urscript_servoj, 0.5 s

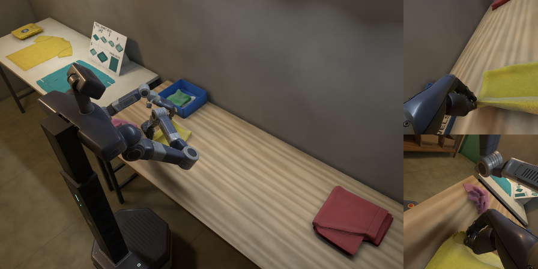R joints 25 56 -81 102 73 -74 -28, 351 45 892, 1 -5 -100, -14 99 -6, 3, tips 15 35 125, 21 53 126, 4 52 126, -13 47 122, -28 49 109. L joints 33 45 -57 88 50 -73 -13, 545 81 893, 1 -5 -100, -70 71 -5, 0, tips 14 -39 125, 21 -53 126, 4 -51 125, -13 -47 122, -28 -49 109. Torso joints 573. Base. Camera -460 -1228 2305, 50 52 -69, 68 -73 -6
servoj([0.4325, 0.9743, -1.4156, 1.7826, 1.2668, -1.2874, -0.4891]) # right
rq_move(248) # right
set_thumb([0.015, 0.035, 0.125]) # right
set_index([0.021, 0.053, 0.126]) # right
set_middle([0.004, 0.052, 0.126]) # right
set_ring([-0.013, 0.047, 0.122]) # right
set_little([-0.028, 0.049, 0.109]) # right
servoj([0.5735, 0.7767, -0.9900, 1.5382, 0.8675, -1.2710, -0.2355]) # left
rq_move(255) # left
set_thumb([0.014, -0.039, 0.125]) # left
set_index([0.021, -0.053, 0.126]) # left
set_middle([0.004, -0.051, 0.125]) # left
set_ring([-0.013, -0.047, 0.122]) # left
set_little([-0.028, -0.049, 0.109]) # left
set_torso([0.573])
set_base([0.000, 0.000, 0.0000])

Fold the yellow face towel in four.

servoj([0.5342, 0.9389, -1.4228, 1.8042, 1.3042, -1.2881, -0.5753]) # right
rq_move(255) # right
set_thumb([0.019, 0.069, 0.109]) # right
set_index([0.019, 0.032, 0.117]) # right
set_middle([0.005, 0.042, 0.120]) # right
servoj([0.5043, 0.8239, -1.0160, 1.5062, 0.8377, -1.2707, -0.1619]) # left
set_thumb([0.019, -0.074, 0.108]) # left
set_index([0.019, -0.032, 0.117]) # left
set_middle([0.005, -0.042, 0.120]) # left
set_ring([-0.013, -0.048, 0.122]) # left
set_little([-0.028, -0.049, 0.110]) # left
set_base([0.000, 0.000, -0.0002])
